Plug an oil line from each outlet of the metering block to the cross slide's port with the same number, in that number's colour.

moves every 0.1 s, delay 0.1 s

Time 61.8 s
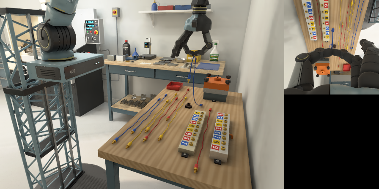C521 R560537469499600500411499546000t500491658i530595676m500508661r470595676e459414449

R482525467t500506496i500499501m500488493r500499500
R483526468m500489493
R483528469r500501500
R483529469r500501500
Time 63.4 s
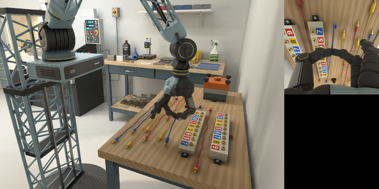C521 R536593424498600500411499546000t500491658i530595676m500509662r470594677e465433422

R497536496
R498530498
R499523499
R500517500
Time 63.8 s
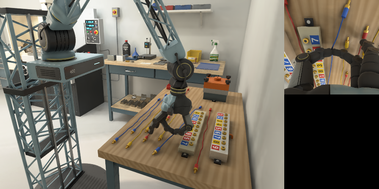C521 R535609422499600500411499546000t500491658i530595676m500509662r470594677e473443419

R500509500t500509494i500499501m500484489
Rt500507496m500486491r500499500
Rt500508496m500485490
Rt500509495m500483489r500501500
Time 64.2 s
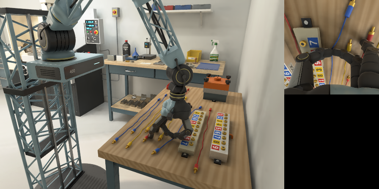C521 R535613422500600499411500547000t500492657i530594676m500508661r470594677e475445419

Rt500510495m500481488r500501500
Rt500511493m500480486
Rt500508495i500503498m500483488r500503499
Rt500497498i500515492m500496494r500514492
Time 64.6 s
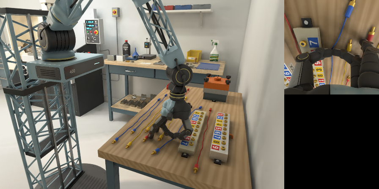C521 R535613422500600499411500546000t500492657i530594677m500508661r470595676e475445419

Rt500484501i500524486m500512498r500523486
Rt500481503i500522486m500518500r500519488
Rt500478504i500516489r500516489
Rt500480504i500510492m500510501r500511491
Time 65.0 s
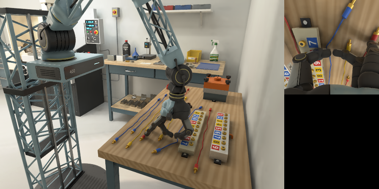C521 R534613422500600499411500546015t500482656i530617664m500520660r470616664e475445419

Rt500482504r500507494
Rt500484505
Rt500486505r500503497
Rt500487505r500504496
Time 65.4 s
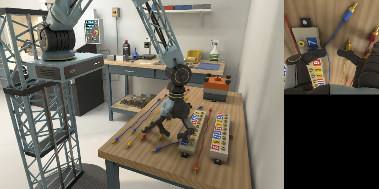C521 R534613422500600499411500546032t500472655i530625657m500526660r470622660e475445420

Rt500488505
Rt500489506
Rt500490507
hold
Rt500491507
R502503499t500491507
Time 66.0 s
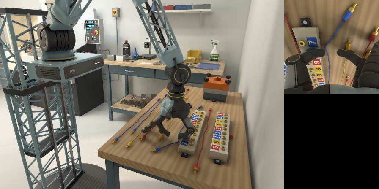C521 R534613422500600499411501546034t500470656i530625657m500526660r470622660e475444420

R502500499t500491507
R502493499t500492507
R502484499
R501473499t500496503
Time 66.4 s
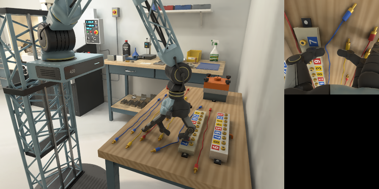C521 R534611422500600499411500546037t500466661i530625657m500526660r470622660e474443420

R500461500t500506497
R500465500t500508495
R500483500t500508495
hold
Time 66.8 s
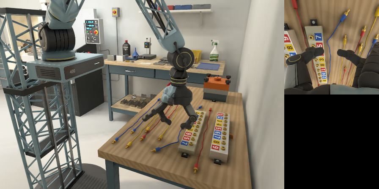C521 R534596422499600499411500546035t500468660i530625657m500526660r470622660e465435421

R500501500
hold
hold
hold
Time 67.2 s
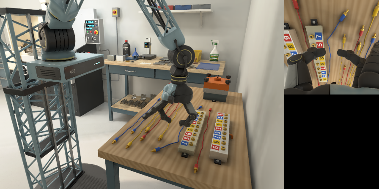C521 R534596422499600500411499546033t500471658i530625657m500526660r470622660e465435420

R501492501t500502500m500497500r500503497
R502484504t500503500m500496500
R506482510501500500500t500503500
R511485517502501500500t500500499
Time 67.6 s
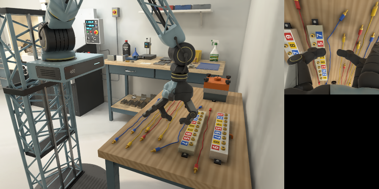C521 R535592423499600500411499546028t500472658i530625657m500524660r470621660e464432422

R517490525503503500500t500504498i500498502m500493497r500501499
R521495533505504499500t500502500i500500499m500499500r500504497
R525500539506506498500t500502499i500499500m500496499r500503497
R526504542508507497500t500501501i500502498m500503502r500504496
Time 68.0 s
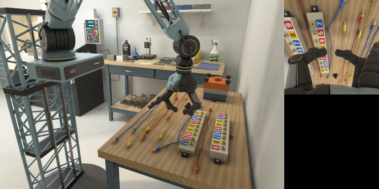C521 R543588435500600505414497551022t500475658i530623659m500520659r470622660e467434424

R528505543509507497500i500505496
R528505543509508497500i500505496m500503501
R527506544509509496500
R527506544510510495500
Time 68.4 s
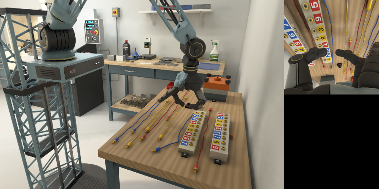C521 R554590452504599516419494559023t500475658i530624657m500522660r470624657e473438424

R527505543510510494500
R527506542510510494500
R527506543510510494500
R527506544509510494500
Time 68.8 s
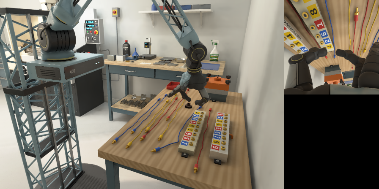C521 R566593471514595528428490569024t500475658i530623658m500522660r470624657e479445425

R527505543508509494500
R527506544508508494500
R526507541507508494500
R523507537506507495500
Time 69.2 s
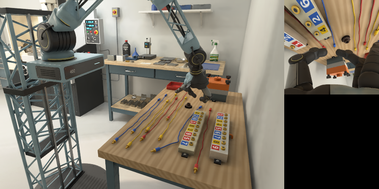C521 R579595493527589538438486578024t500475658i530623658m500522660r470624657e489452431

R520508533504505496500
R517510527503503497500
R512512518502502498500
R507512510501502498500
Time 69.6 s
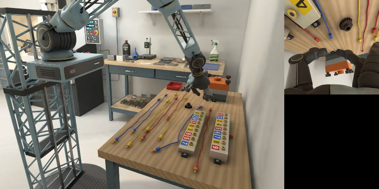C521 R587599505533585540443484581024t500475658i530623658m500522660r470624657e495457436

R502508505
R500503502
R500500500
hold
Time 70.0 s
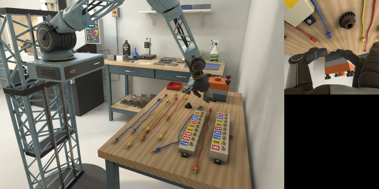C521 R589602509535585540444484581024t500475658i530623658m500522660r470624657e498459439

hold
R498506498
R496513496
R495518496
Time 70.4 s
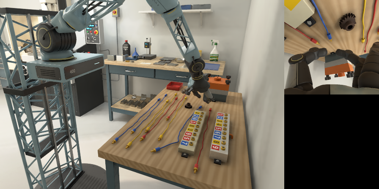C521 R588604508535585540444484581024t500475658i530623658m500522660r470624657e498460438

R496519497
R497518498
R499516499
R499514500
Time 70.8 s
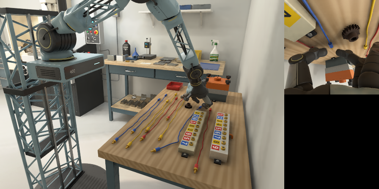C521 R587613507535584541444484581024t500475658i530623658m500522660r470624657e501466437

R500511500
R500507500
R500505500
hold
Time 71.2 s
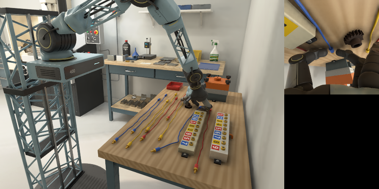C521 R587616507535584540444485581023t500476657i530623658m500522660r470624657e502468437

Rt500498501
hold
hold
Rt500502502m500496500
Rt500503502m500495500
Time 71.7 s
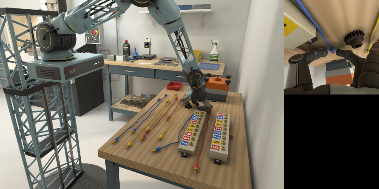C521 R587616507535585540444485581023t500477656i530623658m500522660r470624657e502468438

Rm500495500
Rt500503501m500495500
Rt500503501m500495500
Rm500495500
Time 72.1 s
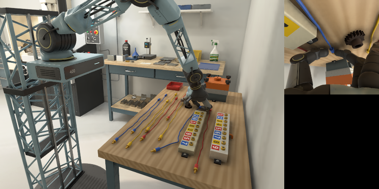C521 R587616506535585540444485581013t500480657i530623658m500516660r470624657e502468437

Rt500503501m500495500
Rt500503501m500495500
Rt500498501m500499500
Rt500504498i500499500m500490494r500497503
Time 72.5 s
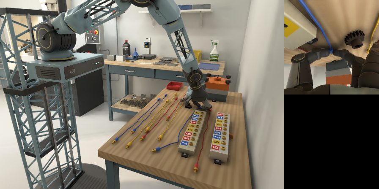C521 R587616506535585540444485581007t500483657i530623658m500513661r470624657e502468437

Rt500510494i500496503m500480486r500493506
Rt500515491i500493506m500473480r500493506
Rt500515491i500493505m500474481r500492506
Rt500517491i500494505m500472481r500492506
